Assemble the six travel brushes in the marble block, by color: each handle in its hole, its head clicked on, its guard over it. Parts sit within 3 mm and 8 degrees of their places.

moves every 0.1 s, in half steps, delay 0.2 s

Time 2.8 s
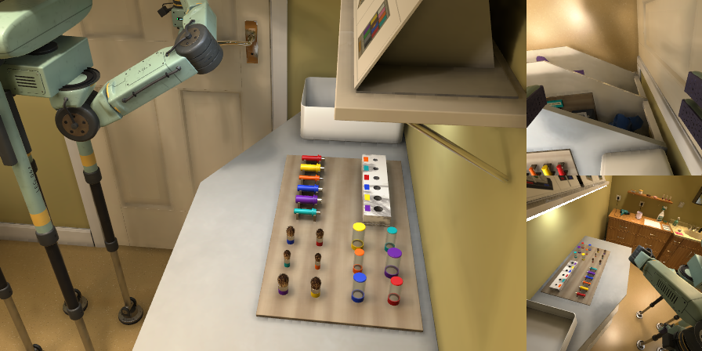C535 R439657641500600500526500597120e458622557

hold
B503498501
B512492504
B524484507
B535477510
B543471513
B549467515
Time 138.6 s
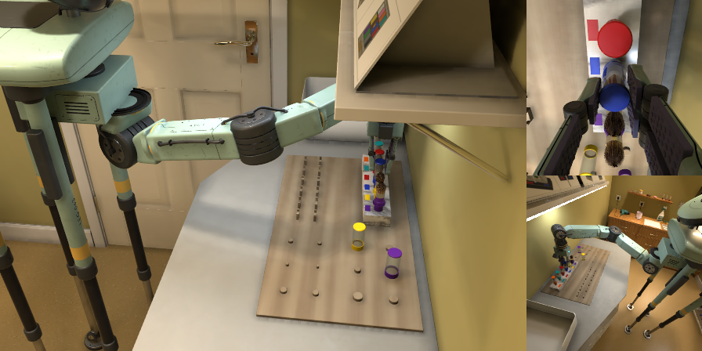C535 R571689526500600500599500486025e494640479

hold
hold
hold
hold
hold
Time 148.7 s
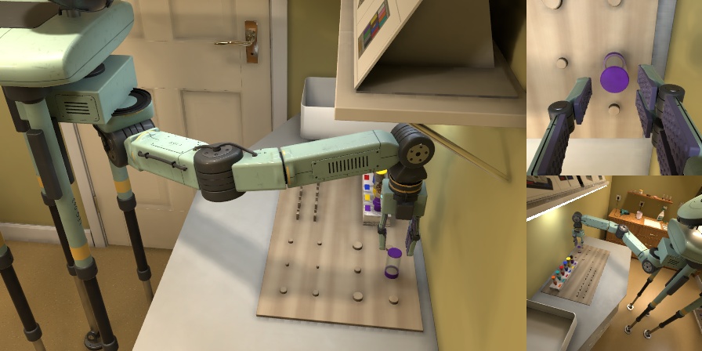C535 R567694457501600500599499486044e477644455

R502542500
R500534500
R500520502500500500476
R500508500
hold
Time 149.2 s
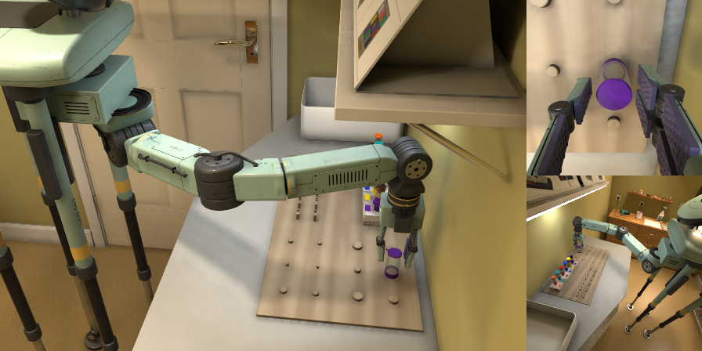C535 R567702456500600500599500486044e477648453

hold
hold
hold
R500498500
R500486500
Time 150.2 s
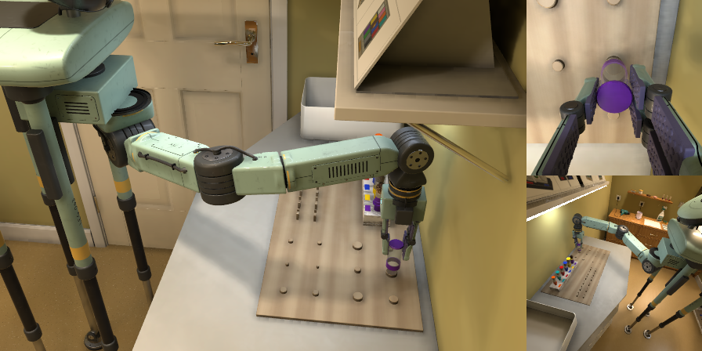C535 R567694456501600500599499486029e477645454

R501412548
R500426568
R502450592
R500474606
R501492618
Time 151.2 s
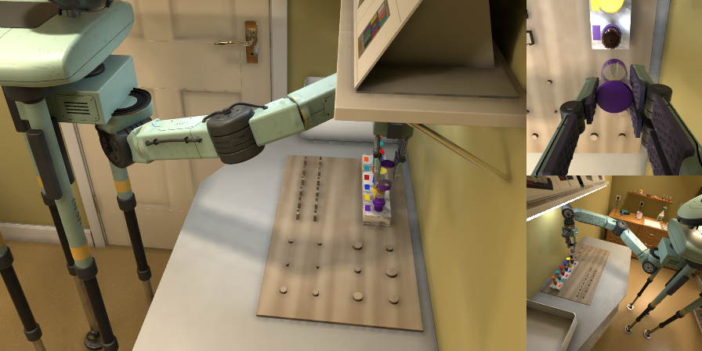C535 R567671497500600499599500486029e484631468

hold
R500502502
R500500500
hold
hold
R500506500
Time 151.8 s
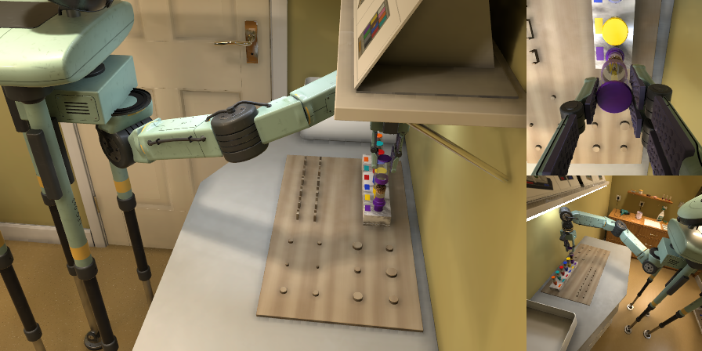C535 R567672504500600500599500486029e486632470

R500514500500500498500
R500528500
R500540500
R500548500
R502550500
R500542498
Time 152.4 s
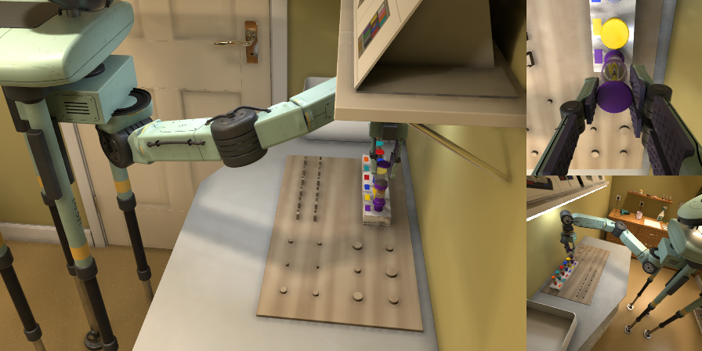C535 R567678504501600500599499486029e486634468

R500532500
R500522500
R500516500
hold
hold
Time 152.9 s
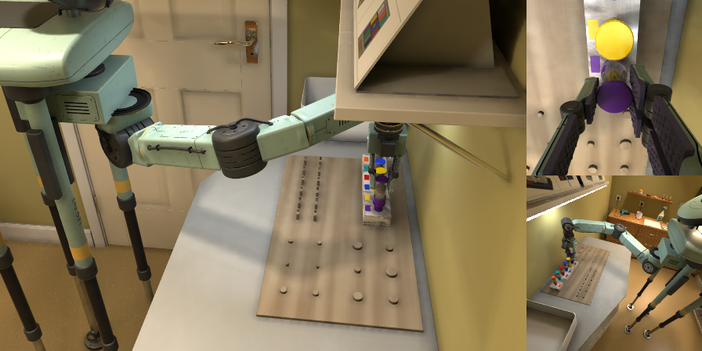C535 R568688504500600500599500486029e486639466

R500500500500500500512
hold
hold
hold
hold
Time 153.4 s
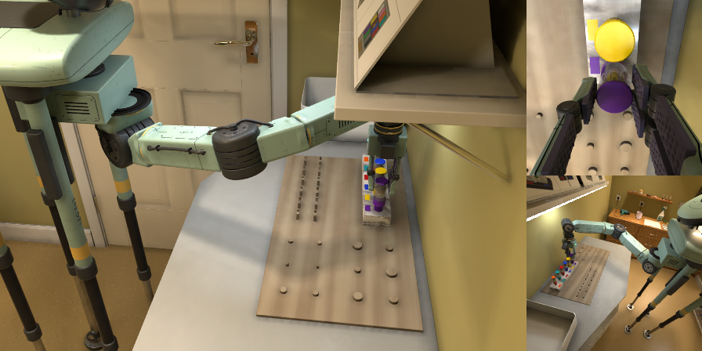C535 R568689504501600500599499486037e486639466

R500488500
R498474498
R488460493
R473450486
R454452473
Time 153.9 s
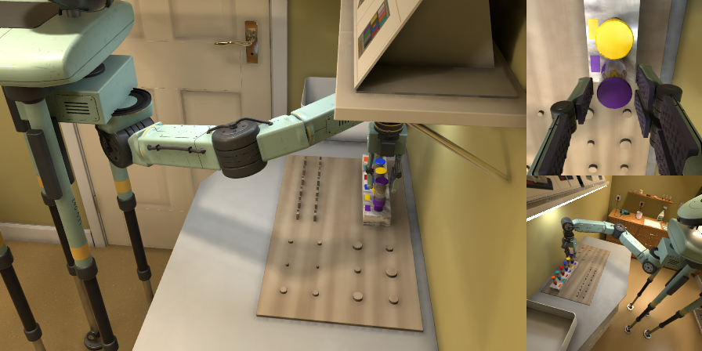C535 R567686504501600500599499486041e486638466

R440458464
R429466460
R432470462
R448478469
R467486480
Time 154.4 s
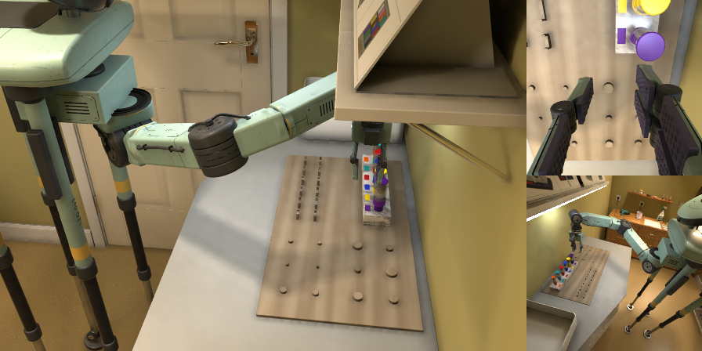C535 R557676497501600500599499486041e475632457

R486494493
R494498498
hold
hold
hold
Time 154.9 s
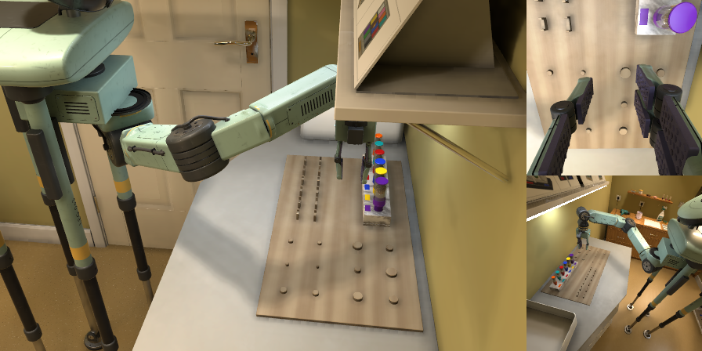C535 R547671492501600500599499486041e467630452

hold
hold
hold
hold
hold
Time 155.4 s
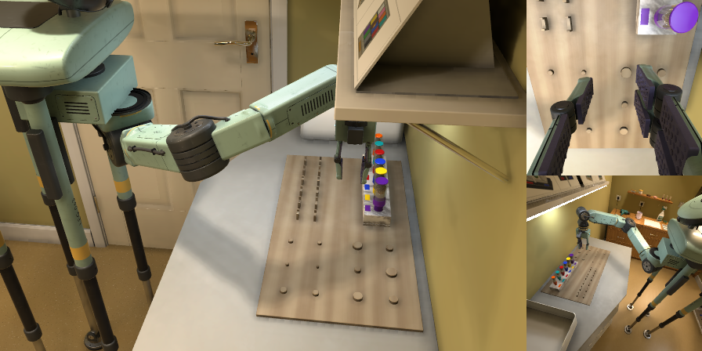C535 R547671492501600500599499486041e468630452

hold
hold
hold
hold
hold
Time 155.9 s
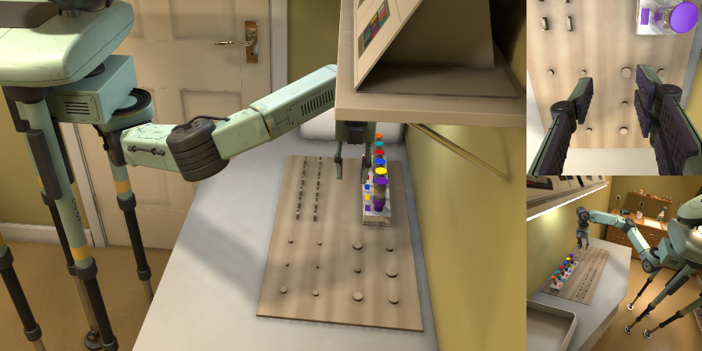C535 R547671492501600500599499486041e468630452

done
